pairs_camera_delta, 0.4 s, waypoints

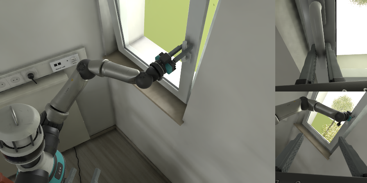R -162 249 695, 19 -74 64, 90 -12 -42, 80. L 201 -184 919, 77 -61 18, -62 -65 44, 18. Camera 2235, 0 -59 -80

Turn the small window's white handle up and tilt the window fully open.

R: position x=-1 y=+1 z=-1 rotation rx=+0.1 ry=+0.0 rz=+0.0 | L: position x=-2 y=+2 z=+1 grip=+38
